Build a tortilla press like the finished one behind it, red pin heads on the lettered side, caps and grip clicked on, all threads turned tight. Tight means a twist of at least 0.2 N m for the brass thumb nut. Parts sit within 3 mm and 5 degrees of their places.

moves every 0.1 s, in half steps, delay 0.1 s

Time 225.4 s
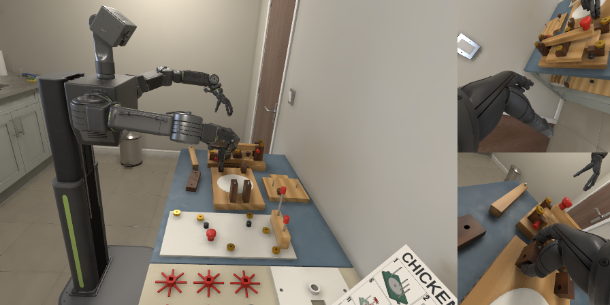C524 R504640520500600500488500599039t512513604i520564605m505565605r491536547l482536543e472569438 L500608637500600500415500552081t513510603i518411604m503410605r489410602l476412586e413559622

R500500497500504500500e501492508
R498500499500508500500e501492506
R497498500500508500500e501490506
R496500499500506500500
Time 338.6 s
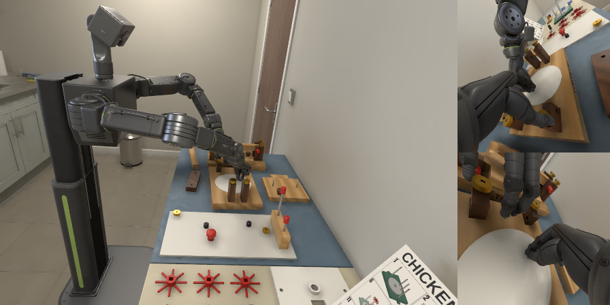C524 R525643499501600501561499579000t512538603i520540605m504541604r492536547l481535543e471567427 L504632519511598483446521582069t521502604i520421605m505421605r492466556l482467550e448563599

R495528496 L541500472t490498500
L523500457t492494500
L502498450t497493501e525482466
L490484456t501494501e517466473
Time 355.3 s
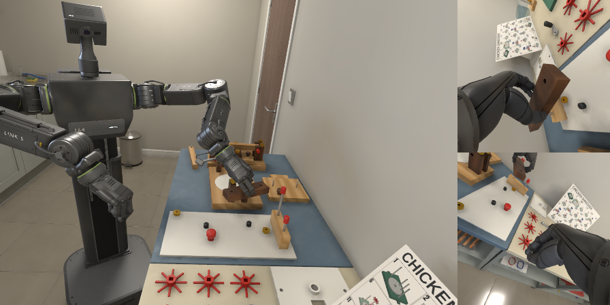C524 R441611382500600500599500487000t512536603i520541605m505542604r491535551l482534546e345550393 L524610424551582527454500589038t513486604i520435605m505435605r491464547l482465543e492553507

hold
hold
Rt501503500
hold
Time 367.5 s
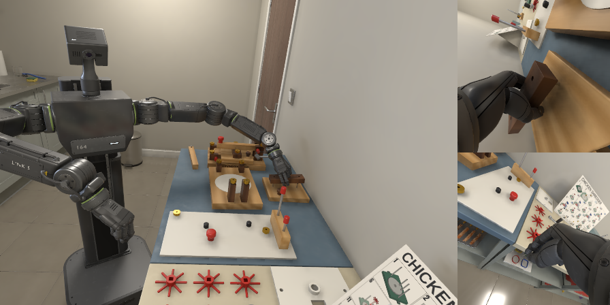C524 R441628381500600500599500487000t512536603i520542605m505543605r491535551l482534546e346567393 L576642497548587495493510599021t514477603i520443604m506444605r491464547l482465543e490585551

L497498500499500504500t500484496m499507497
L497500500501500506500
hold
L497500500501500506500
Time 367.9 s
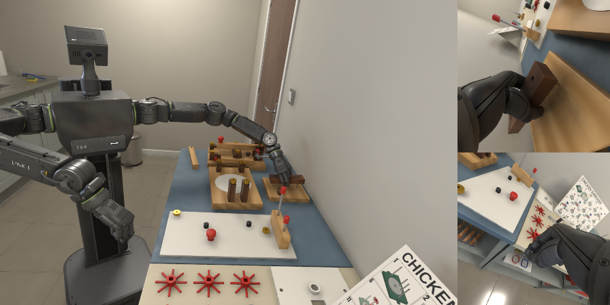C524 R441628381500600500599500487000t512536603i520542605m505543605r491535551l482534546e346567393 L576643496546589494493510599021t513477603i520444604m506444604r491464547l482465543e490586550

hold
L497502500499500504500
L496504502499500504500
L497498500500500500500
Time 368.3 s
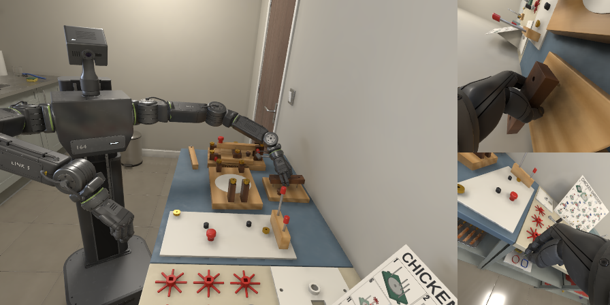C524 R441628381500600500599500487000t512536603i520542605m505543605r491535551l482534546e346567393 L576643496544590494492510599021t513478603i520444604m505444604r491464547l482465543e491586548

L499496502502500501500t501482495i499509498
hold
hold
L497498500499500502500
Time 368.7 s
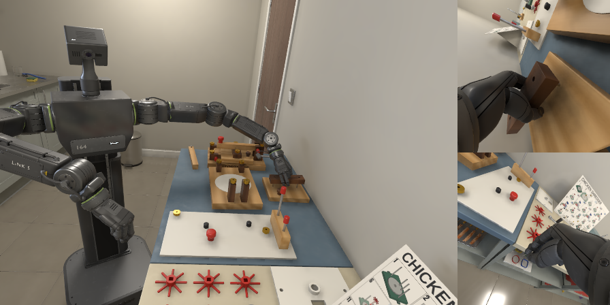C524 R441628382500600500599500487000t512536603i520542605m505543605r491535551l482534546e346567393 L576643496543590495492509599021t512478603i520444604m505444604r491464547l482465543e491586548

hold
hold
L494498501500500503500
hold
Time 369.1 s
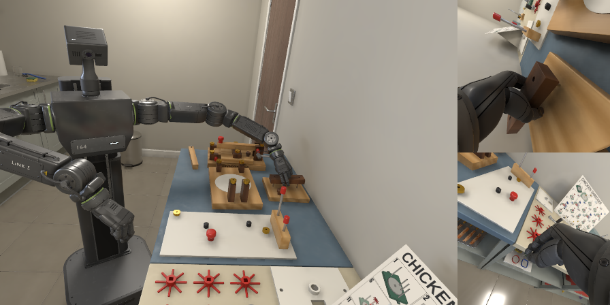C524 R441628382500600500599500487000t512536603i520542605m505543605r491535551l482534546e346567393 L576643496543590494492510599021t512478603i520444604m505444604r491464547l482465543e491586548

L494498501500498503500
hold
L496498502
hold
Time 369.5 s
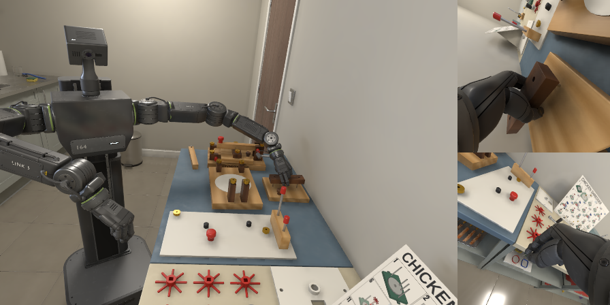C524 R441628381500600500599500487000t512536603i520542605m505543605r491535551l482534546e346567393 L576643496542590495492510599021t512478603i520444604m505444604r491464547l482465543e491586548

hold
L496500502
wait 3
L497498500497498497500
L497498500497498495500
L497496500497498495500
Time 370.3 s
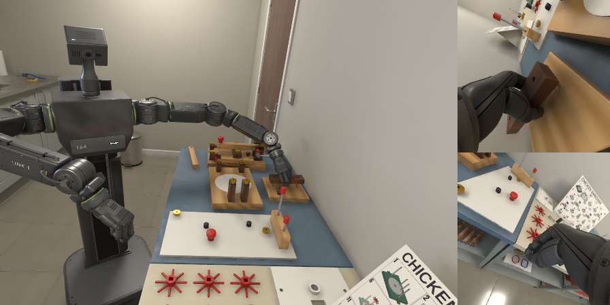C524 R441628381500600500599500487000t512536603i520542605m505543605r491535551l482534546e346567393 L576643497543590495491510599021t512478603i520444604m505444604r491464547l482465543e491586549

L497496500498500493500
L497494500
hold
hold
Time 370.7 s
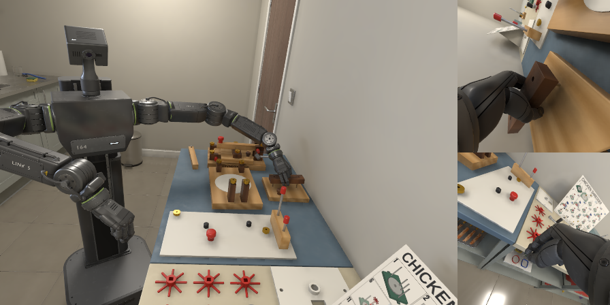C524 R441628382500600500599500487000t512536603i520542605m505543605r491535551l482534546e346567393 L576643497546589494491512599021t512478603i520444604m506444604r491464547l482465543e490586550

hold
L496496502
hold
Lt502482495i498509498
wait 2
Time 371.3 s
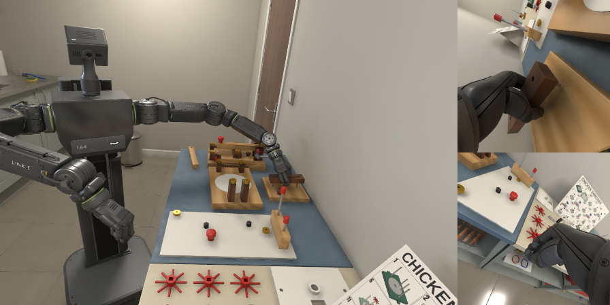C524 R441628381500600500599500487000t512536603i520542605m505543605r491535551l482534546e346567393 L576643497546588493491512599021t513478603i520444604m506444604r491464547l482465543e490586551

L494496501501498498500
L494496501503496500500
hold
hold
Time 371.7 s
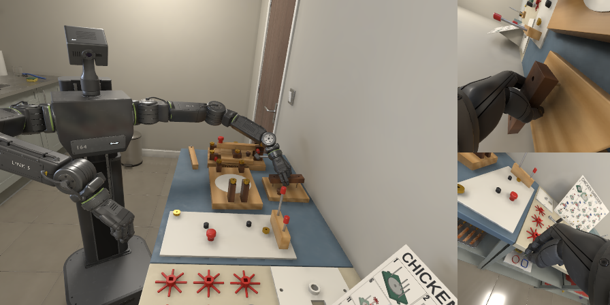C524 R441628382500600500599500487000t512536603i520542605m505543605r491535551l482534546e346567393 L576642497546588495490511599021t513478603i520443604m506444604r491464547l482465543e490586551

hold
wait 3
L496496502502502501500
hold
L496498502502502504500
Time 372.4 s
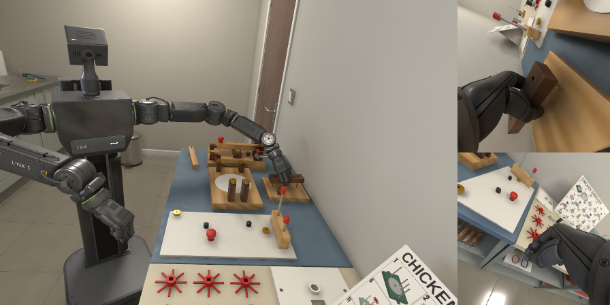C524 R441628382500600500599500487000t512536603i520542605m505543605r491535551l482534546e346567393 L576642497546589495490510599021t513478603i520443604m506444604r491464547l482465543e490585551

hold
L497500500499500504500
L497500500499500504500
hold
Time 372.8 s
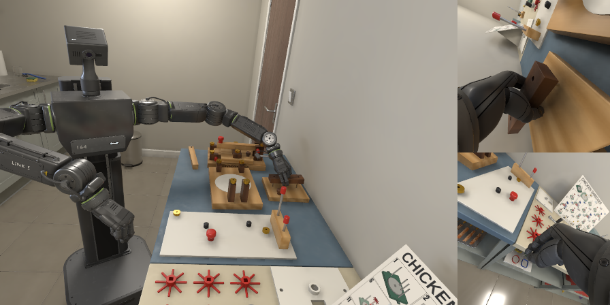C524 R441628381500600500599500487000t512536603i520542605m505543605r491535551l482534546e346567393 L575643497544590495490510599021t513478603i520443604m506444604r491464547l482465543e490585550

L497498500500500503500
L497498500500500503500
L497500500
L496502502500500503500
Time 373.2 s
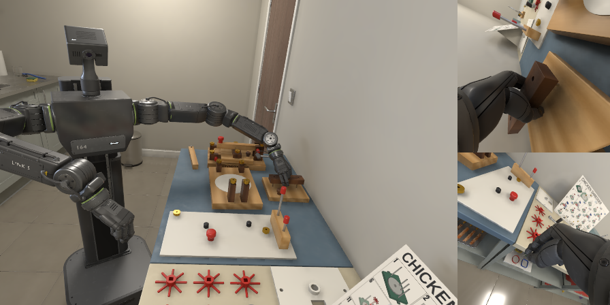C524 R441628381500600500599500487000t512536603i520542605m505543605r491535551l482534546e346567393 L576643497542591495490510599021t513478603i520443604m506444604r491464547l482465543e490586549

L496502502500500503500
L496502502
L497502500
L497502500
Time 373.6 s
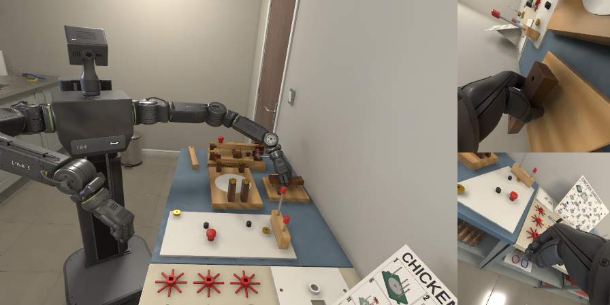C524 R441628381500600500599500487000t512536603i520542605m505543605r491535551l482534546e346567393 L576644497541591495490509599021t513478603i520443604m506444604r491464547l482465543e491586548

hold
hold
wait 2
L487498500
L478498498
